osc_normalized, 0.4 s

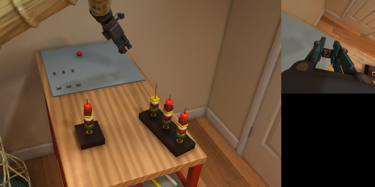R 791 89 169, 51 8 -85, 16 -99 0, 26. Base. Camera 305 -1060 803, 37 72 -59, 91 -42 5

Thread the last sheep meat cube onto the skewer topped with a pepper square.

[-0.011, -0.594, 0.161, 0.000, 0.000, 0.000, 0.60, 0.000, 0.000, 0.000]
